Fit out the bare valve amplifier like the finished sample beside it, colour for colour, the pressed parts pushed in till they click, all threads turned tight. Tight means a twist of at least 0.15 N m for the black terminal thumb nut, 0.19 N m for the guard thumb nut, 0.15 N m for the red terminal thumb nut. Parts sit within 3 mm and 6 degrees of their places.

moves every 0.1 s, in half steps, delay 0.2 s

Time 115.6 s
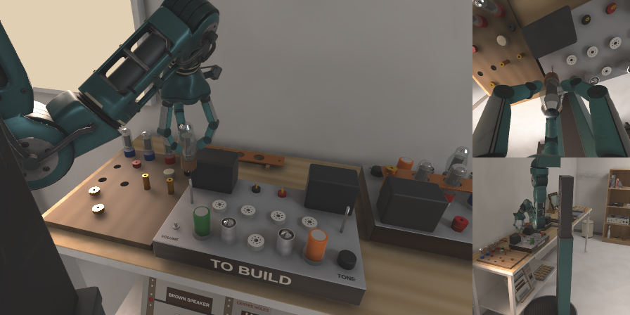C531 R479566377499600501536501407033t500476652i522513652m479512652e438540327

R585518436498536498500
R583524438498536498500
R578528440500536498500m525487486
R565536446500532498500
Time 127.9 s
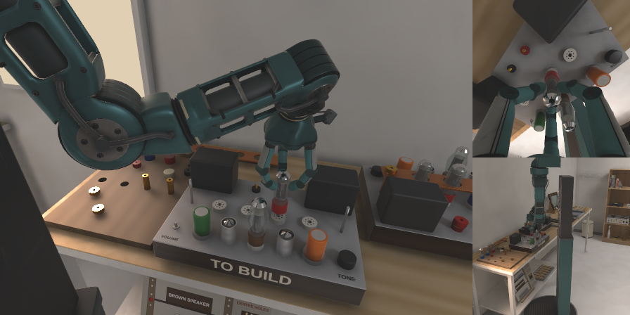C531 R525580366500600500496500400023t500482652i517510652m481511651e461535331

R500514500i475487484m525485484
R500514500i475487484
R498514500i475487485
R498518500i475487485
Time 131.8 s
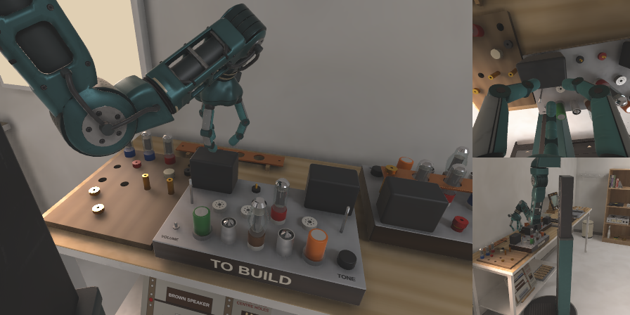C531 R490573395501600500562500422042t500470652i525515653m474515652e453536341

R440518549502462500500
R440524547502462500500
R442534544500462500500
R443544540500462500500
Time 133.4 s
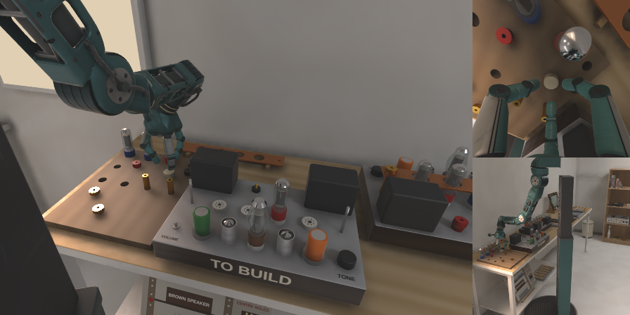C531 R455604420500600500600500491042t500470652i525515653m474515652e447531359

R500502500
R500510498
R498522498
R498536498
R500542500t500502500i497499500m502499500
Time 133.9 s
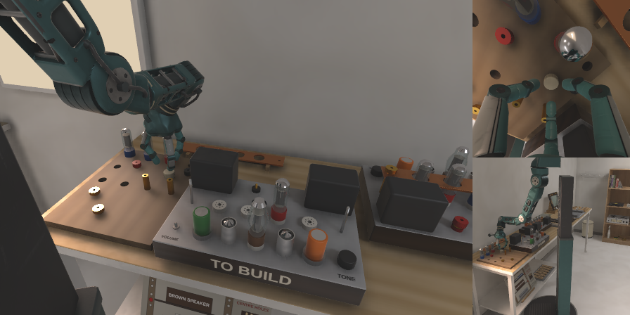C531 R455604420500600500600500491042t500470652i525515653m474515652e447531360

R500534500t500504500i496497500m504498500
R500522500
R500510500t500504500i495497500m504498500
Rt500504500i495497500m504498500
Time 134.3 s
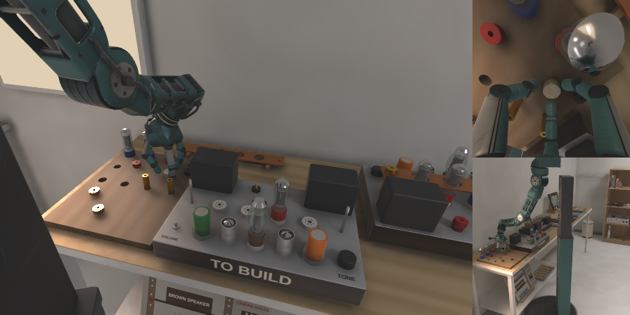C531 R454612420500600500600500491039t500472652i524514653m476514652e449529362

R500500500t500504500m504498500
Rt500504500i495497500m504498500
Rt500499500i499499499m501500500
Rt500506497i491495495m508495496
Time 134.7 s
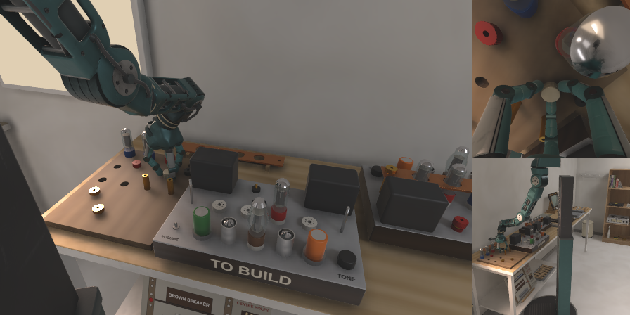C531 R454614420500600500600500491028t500477652i519511653m480512652e449529363

Rt500512494i483490490m516491491
Rt500517492i479488487m521488487
R500498500m520488489
R500490500i481489489
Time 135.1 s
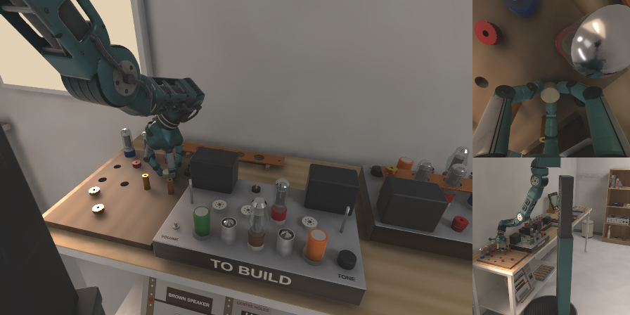C531 R454614420500600500600500491024t500478651i516509651m482511651e449529363

R500478498m519489490
R499462494502508500500
R498450486500518500500
R498450473500528500500
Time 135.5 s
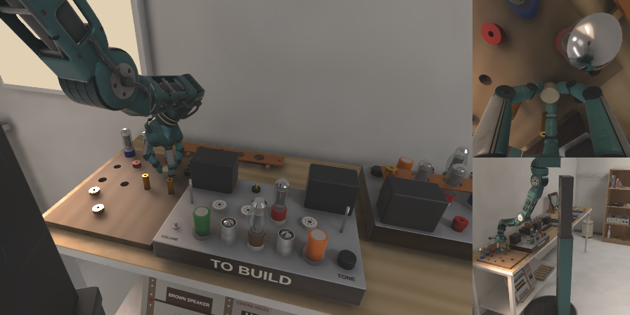C531 R454610420500600500600500490023t500478651i516509651m482510651e448530362

R498458463500534500500
R499466457500536500500
R499472455500536500500
R500478451500538500500
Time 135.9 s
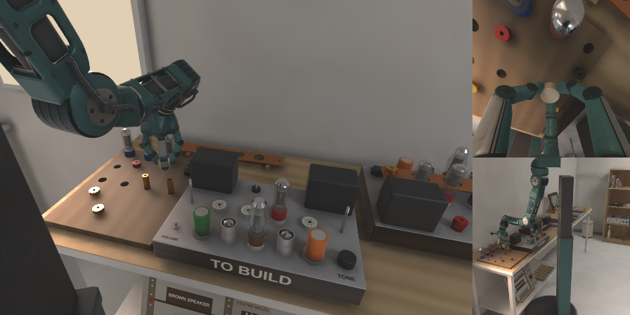C531 R454600414500600500595500469023t500478651i516509651m482510651e444535350

R502480452500538500500
R504480452498536500500
R502480452498536500500
R503482454500538500500
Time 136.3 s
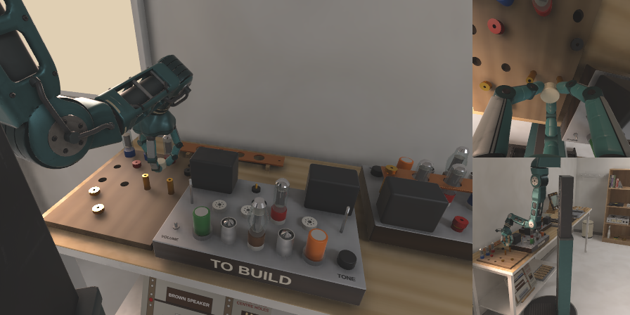C531 R454595403500600501583500444023t500478651i516509651m482510651e439539336

R505484454500538500500
R508486453500536500500
R509486453500536500500
R513488454500536500500
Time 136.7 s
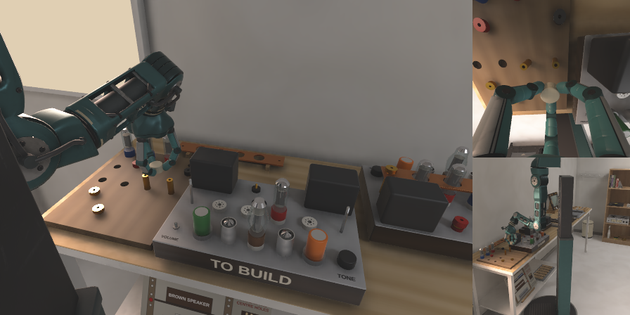C531 R455591393500600500564500423023t500478651i516509651m482510651e433540325

R515490456500536500500
R517490456498536500500
R521490457498538500500i482488490m518488490
R523494457500538500500i482488490m518488490
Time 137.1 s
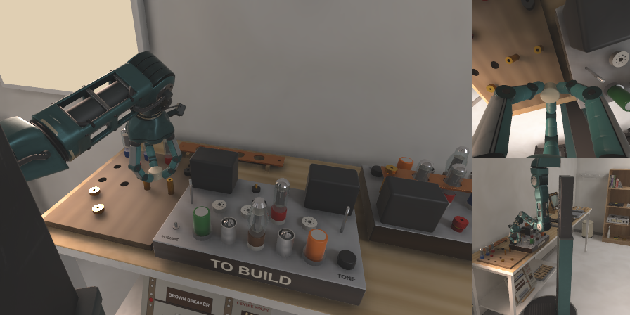C531 R457589383500600501541501409023t500478651i516509651m482510651e427540315

R525496459500536498500i482488490m518488490
R525496459498536498500i482488489m518488489
R524496461498536500500i482488489m518488489
R524498463500536500500i482488489m518488489
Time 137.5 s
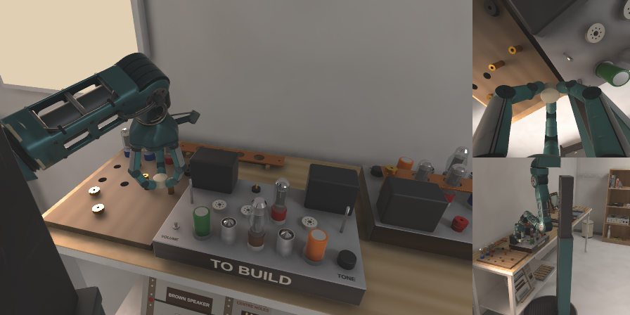C531 R462587374500600501515501401023t500478651i516509651m482510651e420538310

R520502463500536500500i482488489m518488489
R520504465498538500500i482488489m518488490
R519508467498538498500i482488489m518488490
R517516468500534498500i482488489m518488490
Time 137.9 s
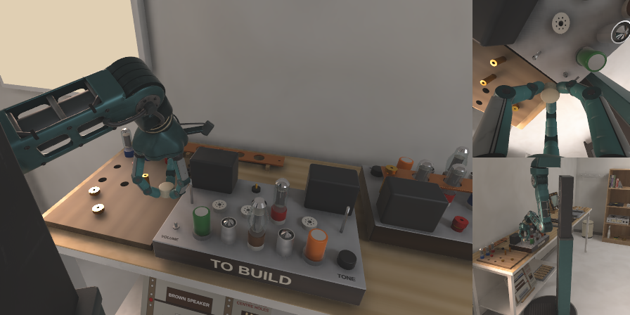C531 R467587366499600500487500401023t500478651i516509651m482510651e413537309

R515528470500532500500i482488489m518488489
R509536481498522500500i482488489m518487489
R503540492i482488489m518487489
R500532498i482488489m518487489
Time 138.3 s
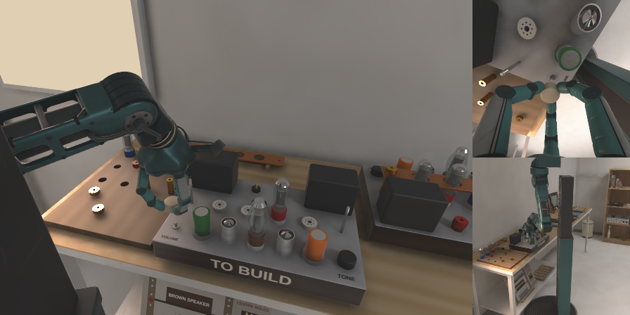C531 R471592359500600500463500407023t500478651i516509651m482510651e408535308

R502520500i482488490m518487490
R500508500i482488490m518487490
Ri482488489m518487489
Ri482487489m518487489
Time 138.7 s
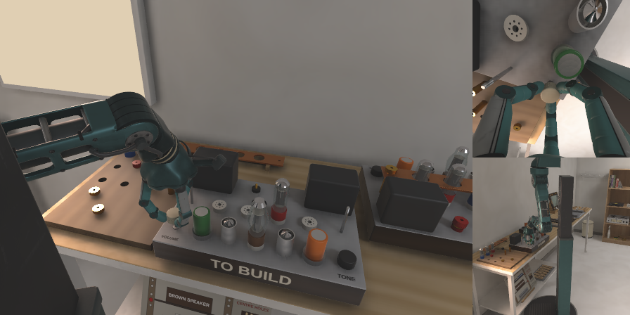C531 R471598359500600499461500408023t500478651i516509651m482510651e408535308

Ri482487489m518487489
Ri482487489m518487489
Rt500516493i482487489m518487489
Ri482487489m517487489
Ri482487489m517487489
Ri482487489m518487489
R502506500i482487489m517487490
R504512501500502500500i482487489m517487490
R502512500i482487489m517487490
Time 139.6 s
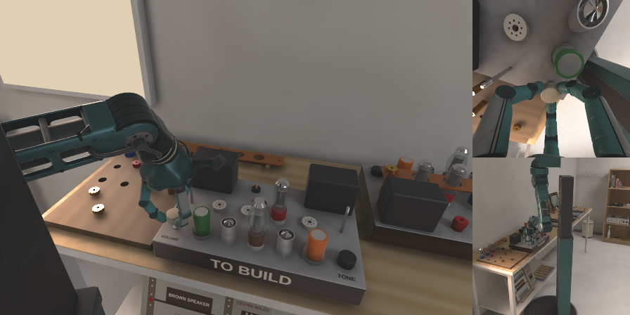C531 R471598359500600500461500408023t500479651i516509652m482510651e408535308

R500510500i482487489m517487489
R500510500i482487489m517487489
R500508500i482487489m517487489
Ri483487489m517486490
